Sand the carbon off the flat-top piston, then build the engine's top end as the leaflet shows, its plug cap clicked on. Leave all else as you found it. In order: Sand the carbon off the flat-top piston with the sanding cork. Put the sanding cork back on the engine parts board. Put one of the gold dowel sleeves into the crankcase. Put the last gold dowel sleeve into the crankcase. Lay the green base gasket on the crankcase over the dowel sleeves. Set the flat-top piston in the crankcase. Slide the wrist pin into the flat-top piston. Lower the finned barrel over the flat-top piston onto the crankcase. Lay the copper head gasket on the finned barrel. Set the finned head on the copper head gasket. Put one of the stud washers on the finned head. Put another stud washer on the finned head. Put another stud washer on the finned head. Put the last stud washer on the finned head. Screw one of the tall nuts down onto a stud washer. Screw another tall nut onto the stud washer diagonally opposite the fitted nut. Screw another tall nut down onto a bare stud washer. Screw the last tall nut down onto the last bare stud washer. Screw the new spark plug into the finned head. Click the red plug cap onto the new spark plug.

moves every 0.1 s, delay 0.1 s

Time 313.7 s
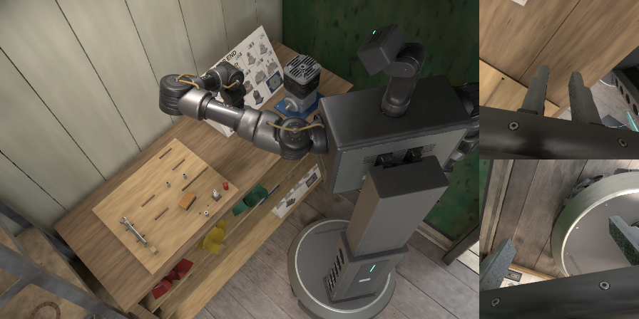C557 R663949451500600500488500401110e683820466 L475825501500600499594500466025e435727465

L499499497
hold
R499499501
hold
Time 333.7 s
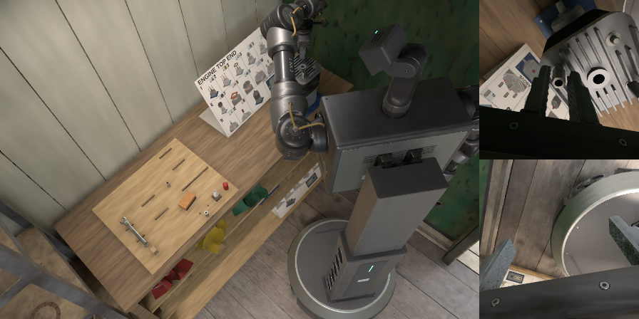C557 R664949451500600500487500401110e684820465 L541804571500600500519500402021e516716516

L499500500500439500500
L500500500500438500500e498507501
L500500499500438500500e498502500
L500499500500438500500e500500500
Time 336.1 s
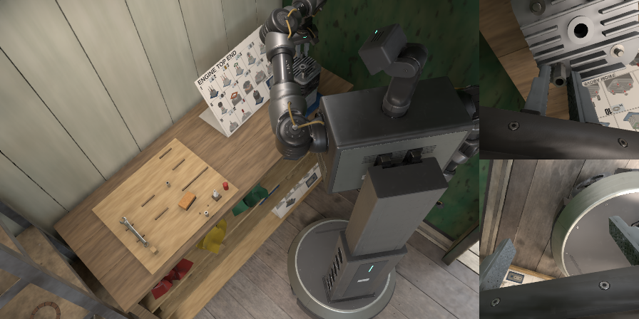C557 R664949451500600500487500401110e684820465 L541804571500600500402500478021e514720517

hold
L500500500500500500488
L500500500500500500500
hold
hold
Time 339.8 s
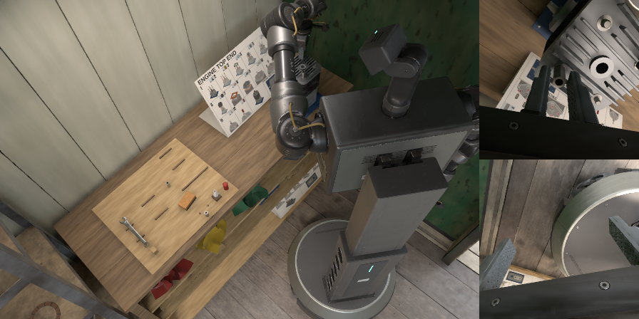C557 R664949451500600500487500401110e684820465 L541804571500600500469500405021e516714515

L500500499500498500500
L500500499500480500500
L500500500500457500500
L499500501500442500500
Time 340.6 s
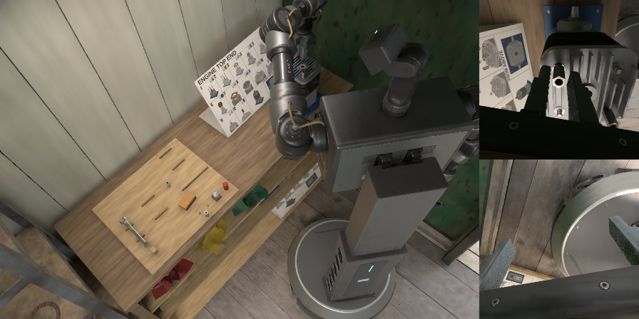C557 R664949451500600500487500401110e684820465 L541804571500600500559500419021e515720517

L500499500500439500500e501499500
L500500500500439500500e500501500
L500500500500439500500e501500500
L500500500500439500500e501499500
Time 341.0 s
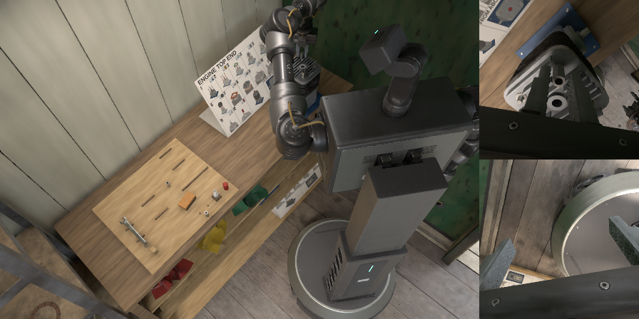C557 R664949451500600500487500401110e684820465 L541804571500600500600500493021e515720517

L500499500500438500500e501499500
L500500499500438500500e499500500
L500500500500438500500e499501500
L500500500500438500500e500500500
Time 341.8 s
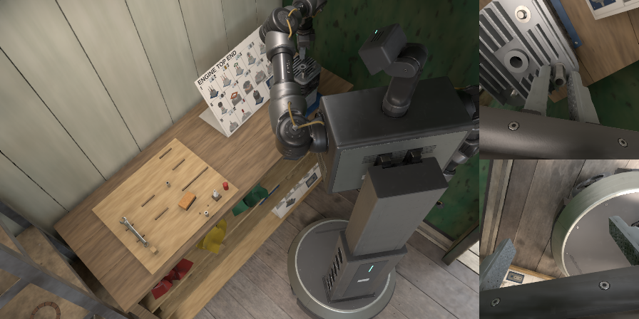C557 R664949451500600500487500401110e684820465 L541804571500600500479500598021e515720517

L499500499500439500500e499500500
L499500499500438500500e499500500
L500500500500438499500e499499500
L500500500500438499500e499500500
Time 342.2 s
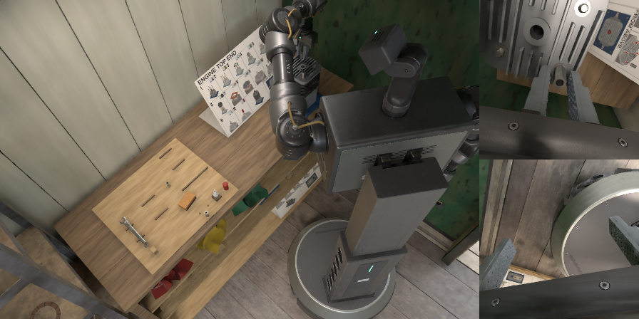C557 R664949451500600500487500401110e684820465 L541804570500600500412499547021e514720517

L500500500500440500500
L500499500500458500500
L500500500499482500500
L500500500500496500500
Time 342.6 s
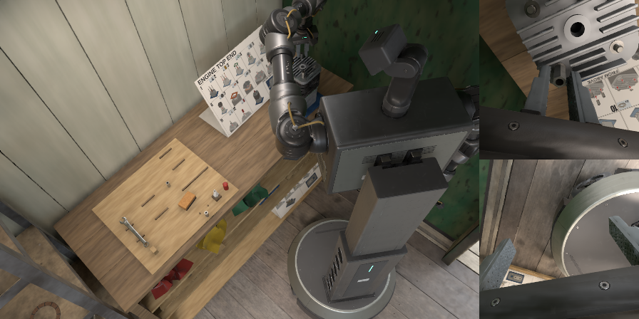C557 R664949451500600500487500401110e684820465 L541804571500600500402500480021e515722517

hold
L500500499
hold
L499500500500500500488
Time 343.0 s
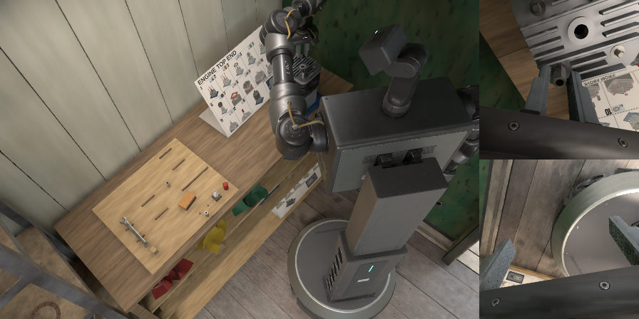C557 R664949451500600500487500401110e684820465 L541804570500600500402500479021e514722517

hold
L500500500
hold
hold
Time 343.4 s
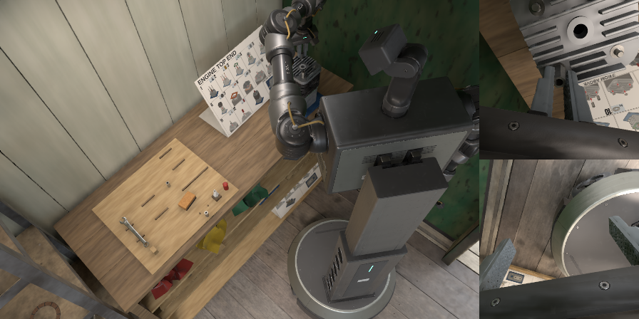C557 R664949451500600500487500401110e684820465 L541804571500600500402500479012e514722517

hold
L500500500500509500500
L500500500500531500500e502492499
L500500500500551500500
L500500500500561500500
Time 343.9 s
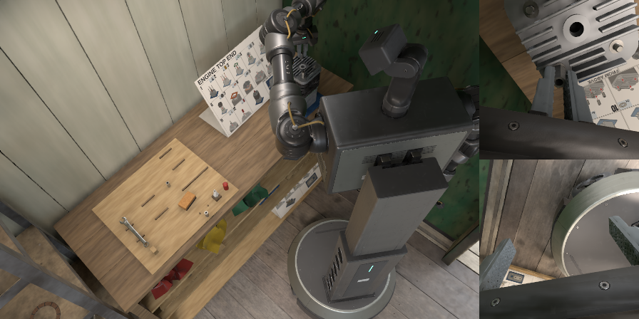C557 R664948451500600500487500401110e684820465 L541804571500600500400500506012e515719516

L500500500500561500500e503485497
L500500500500562500500e504489498
L500500500500561500500e502495499
L500500500500562500500e501500500
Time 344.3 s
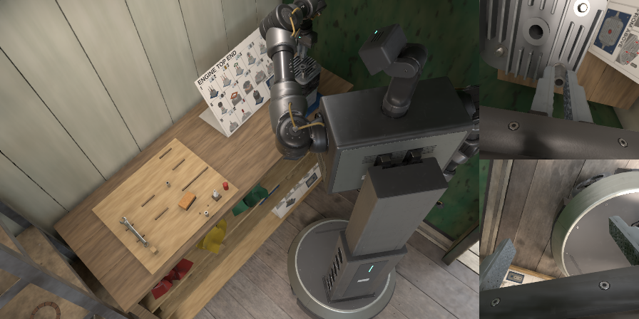C557 R664949451500600500487500401110e684820465 L541804571500600500440500580012e516715516

L500500500500562500500e500501500
L500500499500562500500e500500500
L500500499500561500500e500500500
L500500499501562500500
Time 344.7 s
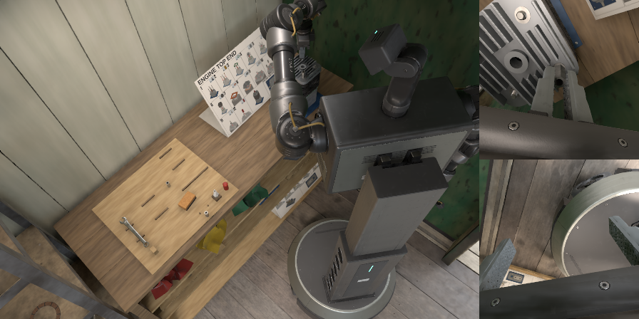C557 R664949451500600500487500401110e684820465 L541804571500600500512500599012e516715516

L500500499501562500500e500499500
L500500499500561500500e500501500
L500500499500561500500e500503501
L500500499500562500500e499500500
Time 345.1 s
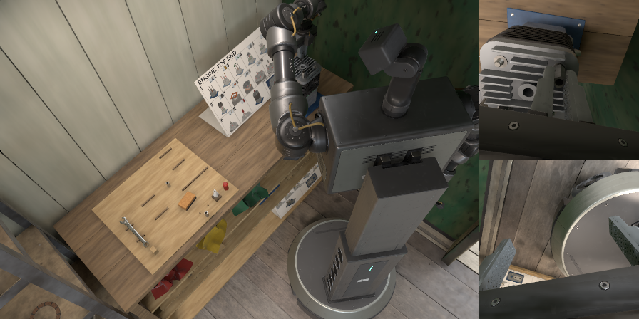C557 R664949451500600500487500401110e684820465 L541804571500600500589500545012e516715516

L500500499500561500500e499501500
L500500499500562500500e500501500
L500500499500562500500e500501500
L500500499500562500500e500500500
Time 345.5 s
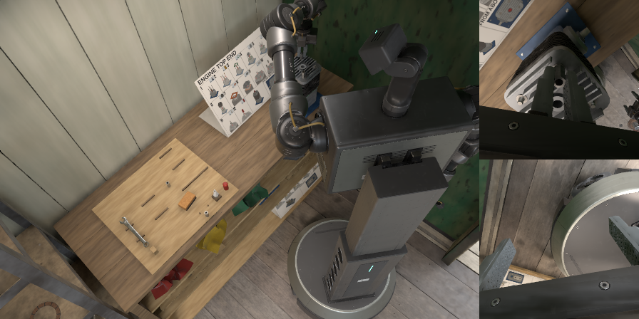C557 R663949451500600500487500401110e684820465 L541804571500600500596500470012e516715516

L500500499500561500500e500499500
L500500499500562500500e500500500
L500500499500561500500e499498499
L500500499500561500500e499498499
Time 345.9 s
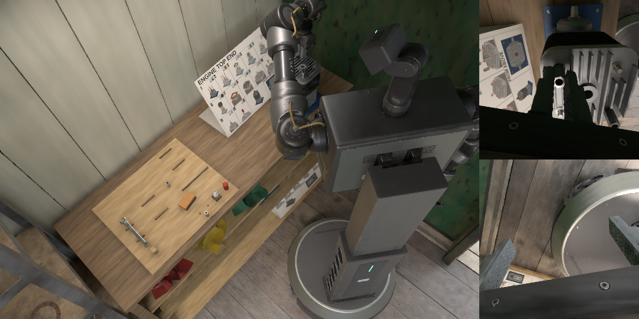C557 R664949451500600500487500401110e684820465 L541804571500600500528500404012e516715516

L500500499500552500500
L500500499500531500500
hold
hold
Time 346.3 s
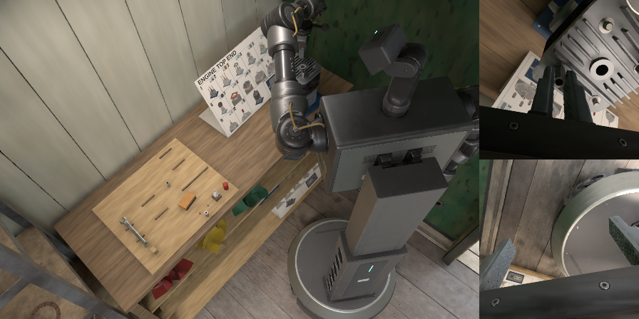C557 R664949451500600500487500401110e684820465 L541805571500600500470500405012e517713515

L500500500500500500510
L500500500500500500509
hold
hold
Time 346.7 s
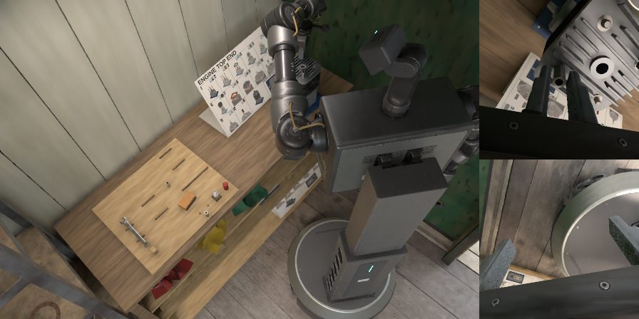C557 R664949451500600500487500401110e684820465 L541805571500600500469500405022e517713515

L500500500500498500500
L500499500500480500500
L500499500500457500500
L499500499500443500500
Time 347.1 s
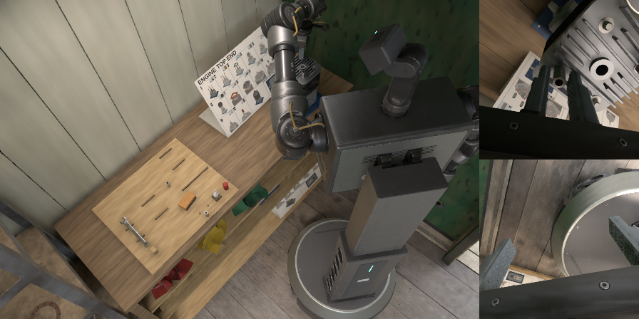C557 R664949451500600500487500401110e684820465 L541804571500600500487500401021e516715516

L499500500500439500500
L499500500500438500500
L500500500500438500500e498507501
L500500499500438500500e498501500
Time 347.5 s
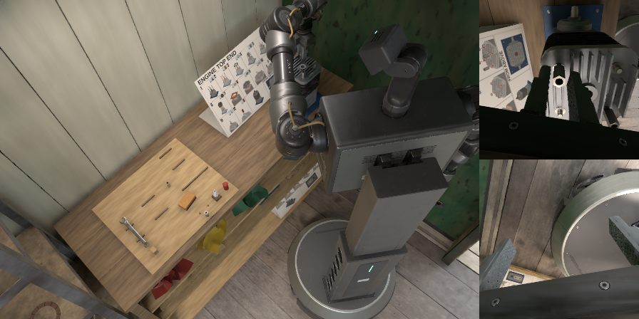C557 R664949451500600500487500401110e684820465 L541804571500600500567500426021e515720517

L500499500500439500500e500500500
L500499500500439500500e500500500
L500500500500439500500e500500500
L500500500500438500500e500499500
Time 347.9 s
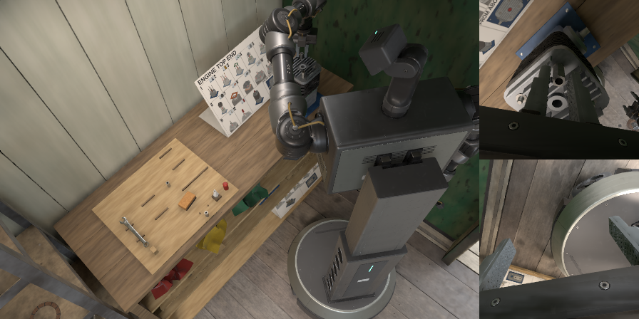C557 R664949451500600500487500401110e684820465 L541804570500600500600500504021e514720517

L500500500500438500500e500500500
L500500500500439500500e501500500
L500500500500439500500e500500500
L500500500499439500500e501501500
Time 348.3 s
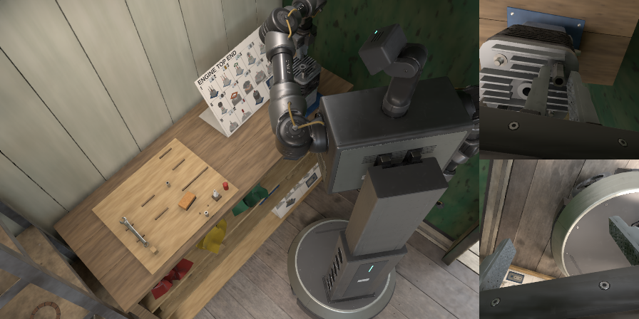C557 R663949451500600500487500401110e684820465 L541804571500600500562500579021e514720516

L500500499499438500500e500501500
L500500499500438500500e500500500
L500500500500439500500e500500500
L499499500500438500500e500500500
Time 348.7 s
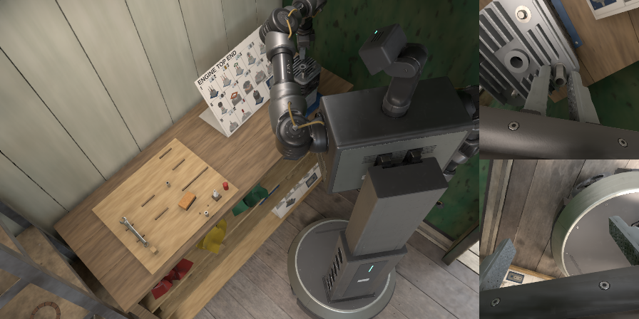C557 R663949451500600500487500401110e684820465 L541804570500600500480500598021e514720517

L499500500500438500500e500499500
L500500500500438500500e500499500
L500500500500439500500e500500500
L500500499500438500500e499501500
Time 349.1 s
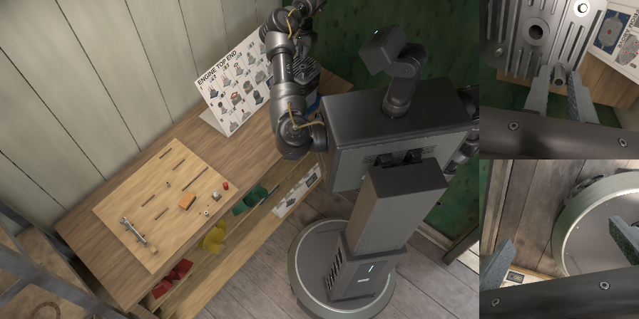C557 R664948451500600500487500401110e684820465 L541804571500600500412500547021e515720517

L500500499500440500500e499502500
L500499500500458499500
L500500500500481499500
hold
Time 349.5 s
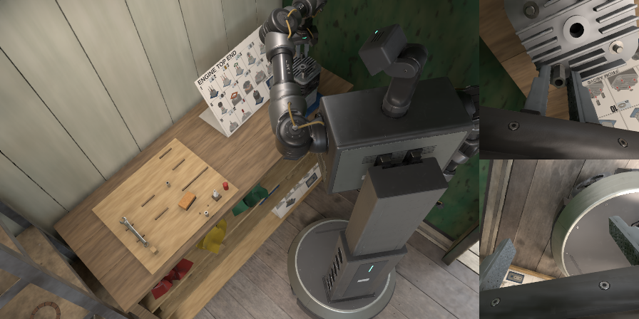C557 R664949451500600500487500401110e684820465 L541804571500600500402500479021e514721517

hold
hold
L500500500500500500479
hold
hold
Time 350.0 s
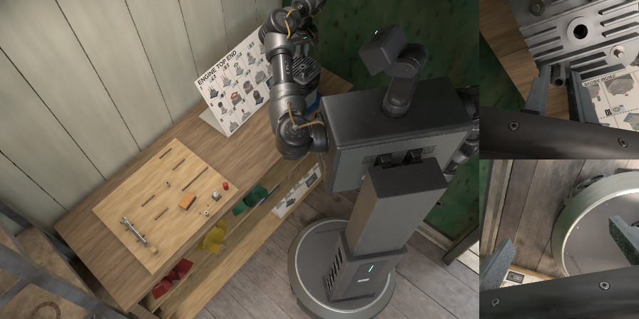C557 R664949451500600500487500401110e684820465 L541804571500600500402500478017e514721517

hold
hold
hold
L500500500500509500500
L500500500500531500500
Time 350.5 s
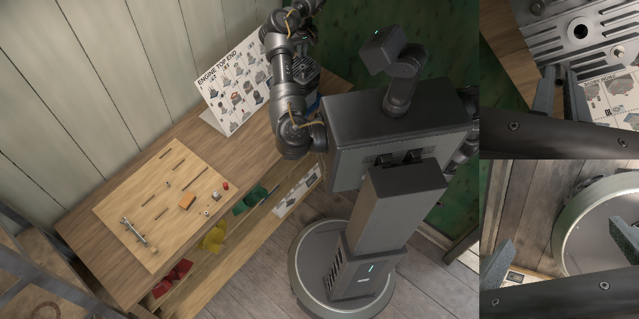C557 R664949451500600500487500401110e684820465 L541804571500600500402500479012e514721517

L500500500500551500500e504487498
L500500500500561500500
L500500500500562500500
L500500500500561500500e502492498
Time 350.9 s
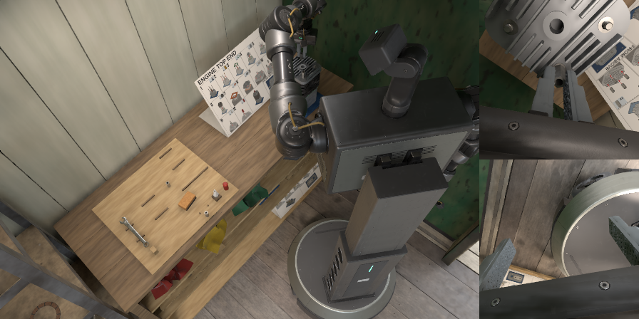C557 R664949451500600500487500401110e684820465 L541804571500600500412500548012e515716516

L500500500500561500500e501497499
L500500500501562500500e500499500
L500500500501561500500e498500500
L500500499501561500500e499501501
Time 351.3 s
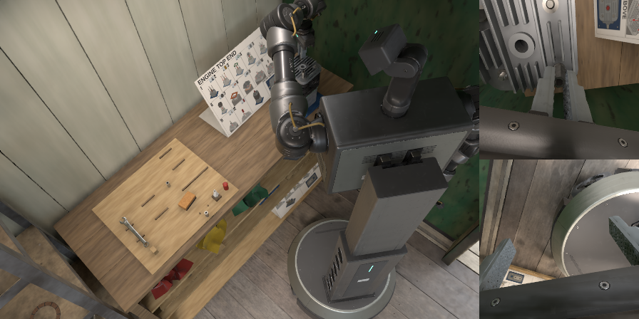C557 R663949451500600500487500401110e684820465 L541805571500600500480500598012e516715516

L500500499500561500500e499501500
L500500499500561500500e500501500
L501500499500562500500e500501500
L501500499500562500500e500501500
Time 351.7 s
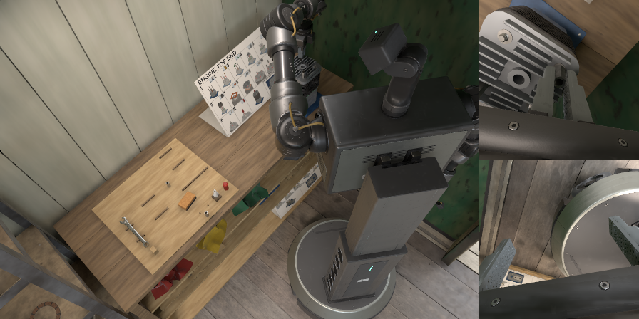C557 R663949451500600500487500401110e684820465 L541805571500600500552500585012e516715516

L500500499500562500500e499498499
L500500499500562500500e499498499
L500500499500561500500e498498499
L500500499500561499500e498500500
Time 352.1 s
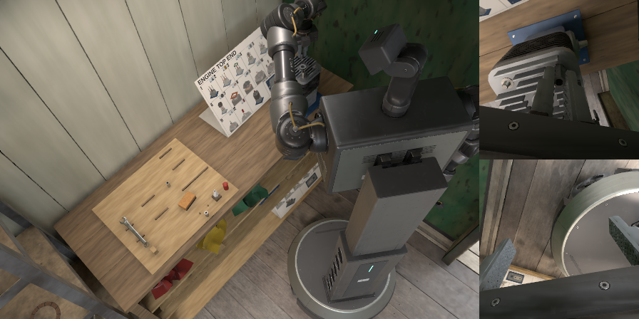C557 R664949451500600500487500401110e684820465 L541805571500600500599500514012e516715516

L500500499500556499500e497501500
L500500499500541499500
L500500499500528500500e498501500
L500500499500522500500
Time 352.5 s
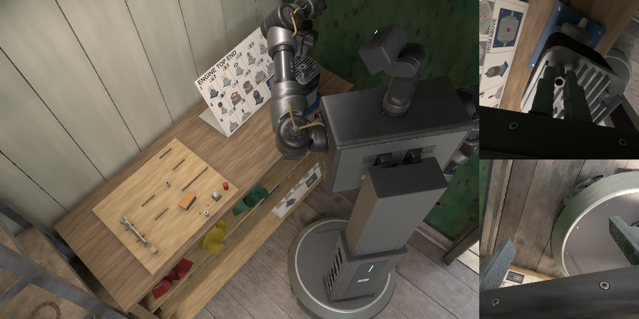C557 R664949451500600500487500401110e684820465 L541805571500600500580500440012e516715516

L500499499500521500500e498501500
L500499499500521500500
L500499499500521500500e498501500
L500500499500521500500
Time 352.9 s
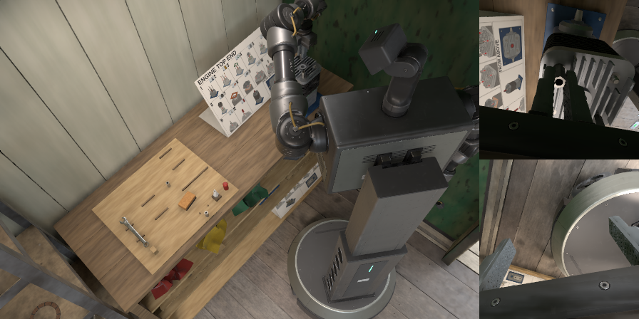C557 R664949451500600500487500401110e684820465 L541805571500600500559500419012e516715516

L500500499500520500500
L500500499500515500500
L500500499500510500500
L500500499500508500500
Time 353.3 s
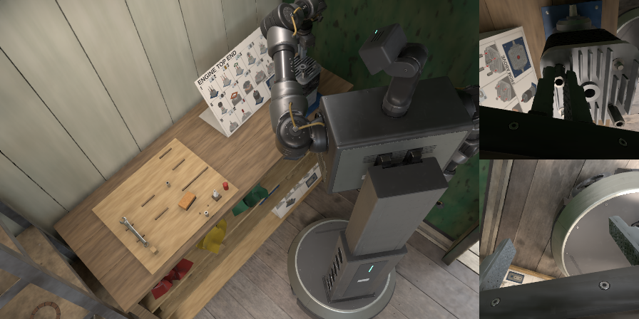C557 R664949451500600500487500401110e684820465 L541805571500600500540500408012e516714516

L500500499500508500500e498502500
L500500499500509500500
L500500499500509500500
L500500499500508500500e498501500
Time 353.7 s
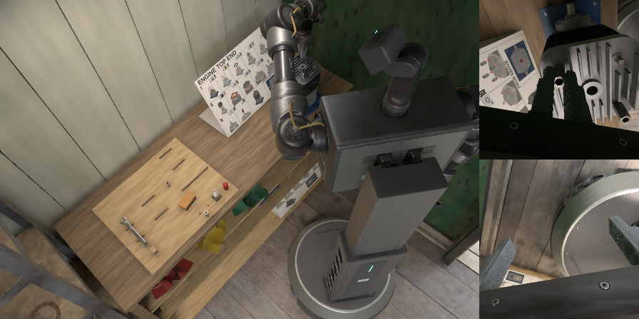C557 R663949451500600500487500401110e684820465 L541805571500600500530500405012e516715516

L500500499500508500500
L500500499500509500500
L500499499500509500500
L500500499500498500500
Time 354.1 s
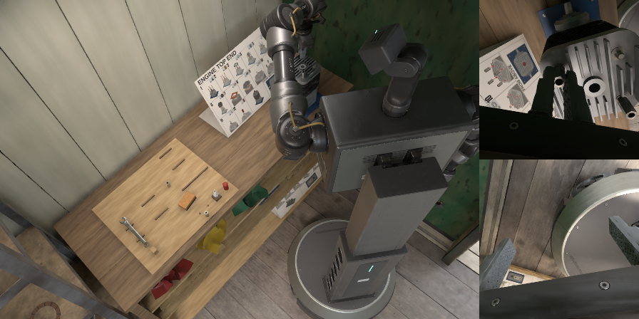C557 R664949451500600500487500401110e684820465 L541805571500600500521500402012e516715516

hold
hold
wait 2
L500500499500499500513
hold
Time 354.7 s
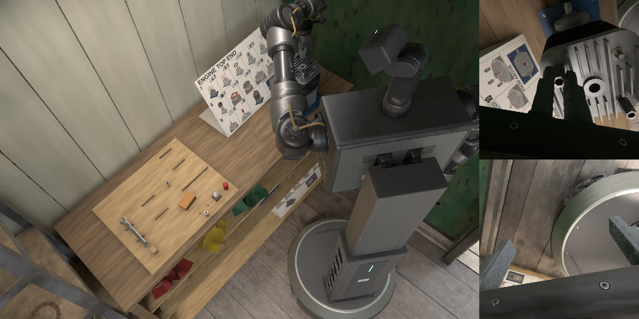C557 R664949451500600500487500401110e684820465 L541805571500600500524500403012e516715516

hold
hold
L500499500500500500500
hold
L499497501
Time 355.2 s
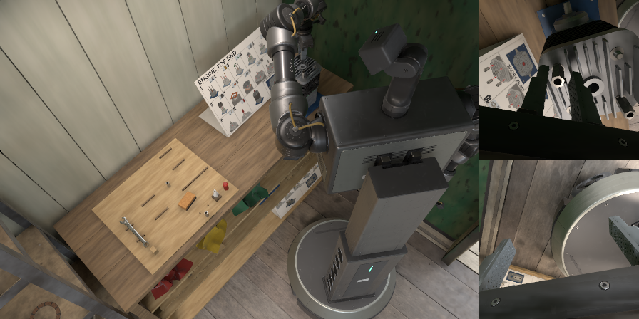C557 R664949451500600500487500401110e684820465 L541805570500600500524500403025e516715516

L499488500
L497477497500498500500
L490469488500493500500
L479471478500488500500
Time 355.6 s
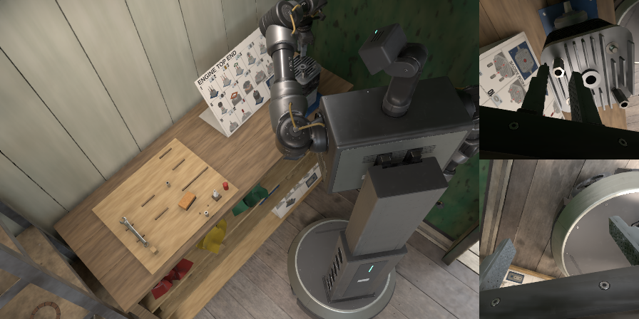C557 R664949451500600500487500401110e684820465 L540797569499600500528500404025e513709514

L468488467500484500500
L460506459500482500500
L457517456500480500500
L458520457500479499500
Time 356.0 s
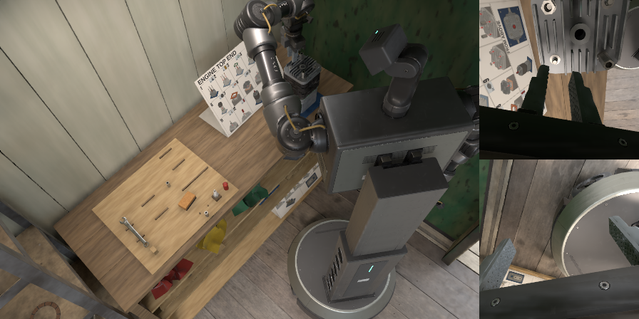C557 R663948451500600500487500401110e684820465 L525796553499600501551501414025e489706508

L460521457499478499500
L460521457499478500500
L460522456499478500500e452513476
L459523457499478500500e455513474
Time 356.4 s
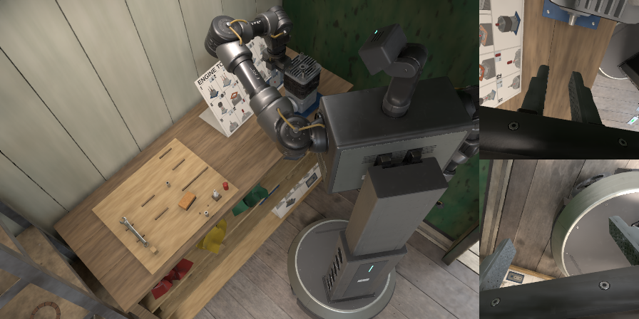C557 R664949451500600500487500401110e684820465 L512804537500600501572501431025e472710501

L461525459499480500500
L464529461500481500500
L472533470500484500500
L481532480500488500500
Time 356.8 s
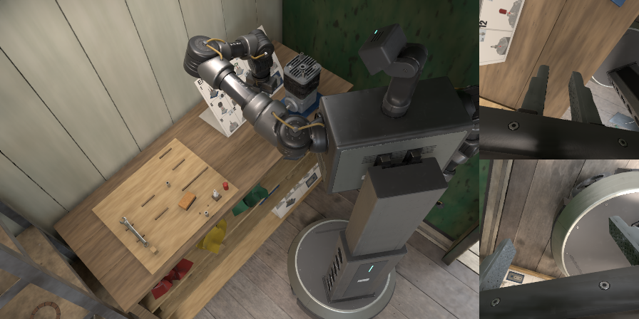C557 R663948451500600500487500401110e684820465 L496817519500600501590500456025e452720487

L490527490499492500500
L496520496499495500500
L500510499
hold
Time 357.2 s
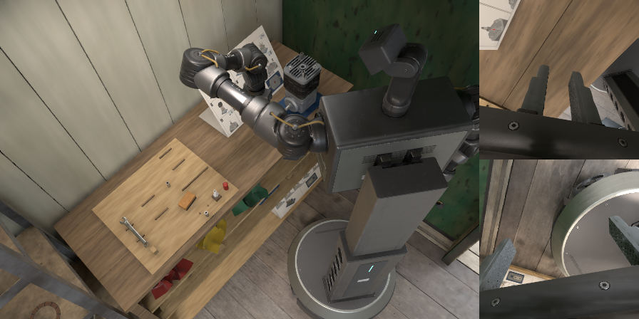C557 R664949451500600500487500401110e684820465 L493825516500600500593500464025e449726486

hold
L500500500
hold
B500500507
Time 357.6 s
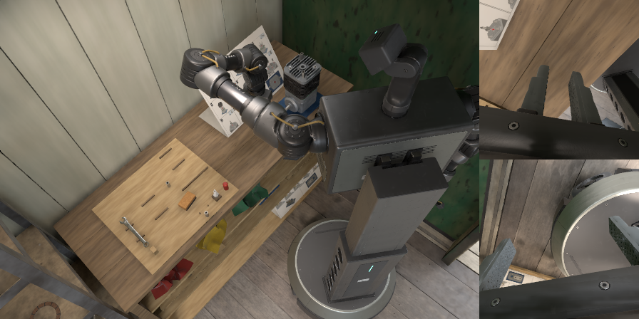C557 R664949451500600500487500401110e684820465 L493825516500600500593500464025e450726486

B500500521
L499500499 B500500540
R499499501 L498500498501499500500 B500500555
L497500498 B500500562
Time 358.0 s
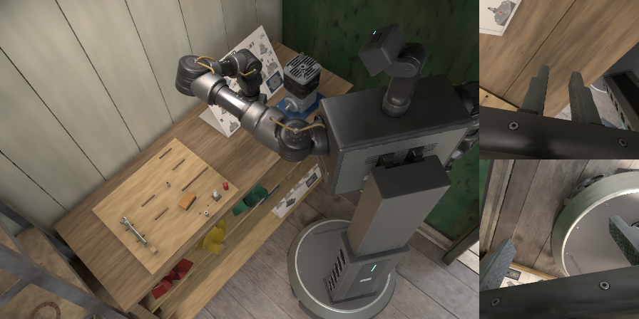C557 R660949458500600500497500400110e678820475 L483825506500600500596500474025e443726471

B500500561
B500500555
B500500542
R501501500 L502499501 B500500524
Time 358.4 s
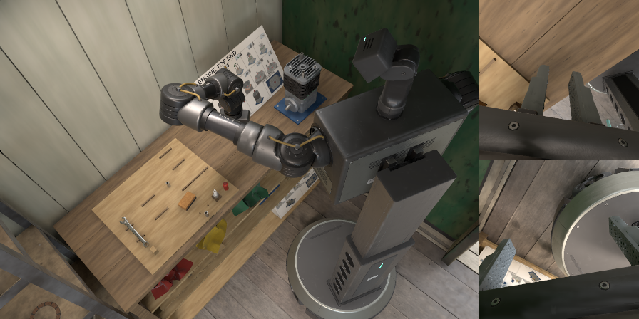C557 R651948470500600500513500401110e667820489 L470825488500600501599500490025e435726447

hold
R501500499 L502500502
hold
hold
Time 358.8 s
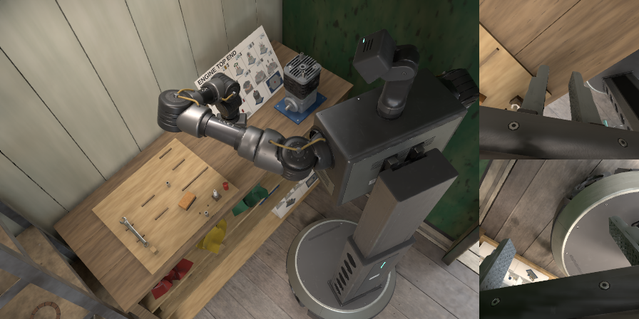C557 R651948470500600500514500401110e667820490 L469825487500600500600500491025e435726446

hold
L499500499
hold
hold
